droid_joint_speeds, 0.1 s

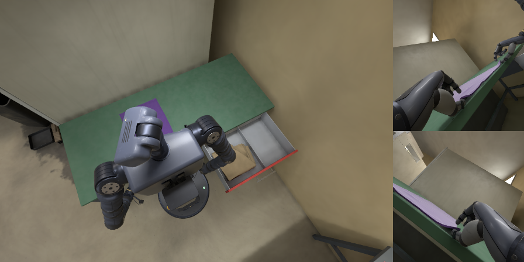R joints -21 22 -59 56 -137 -77 156, 204 -122 843, 79 26 -56, 53 17 83, 6, tips 16 33 124, 15 63 125, 6 43 74, -10 40 66, -21 39 59. L joints -27 25 -20 55 -18 75 18, 196 197 844, 54 -60 -59, -40 44 -81, 7, tips 15 -32 124, 16 -64 125, 6 -43 74, -10 -40 66, -22 -39 60. Torso joints 944. Base. Camera -177 -26 2183, 33 -19 -92, -47 -88 1

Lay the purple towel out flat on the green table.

[-0.03, 0.05, -0.01, 0.00, 0.00, -0.05, 0.03, 0.86, 0.000, 0.000, 0.000, 0.000, 0.000, 0.000, 0.000, 0.000, 0.000, 0.000, 0.000, 0.000, 0.000, 0.000, 0.000, -0.01, 0.04, 0.02, -0.09, 0.02, 0.11, -0.01, 0.87, 0.000, 0.000, 0.000, 0.000, 0.000, 0.000, 0.000, 0.000, 0.000, 0.000, 0.000, 0.000, 0.000, 0.000, 0.000, 0.000, 0.000, 0.000, 0.00]
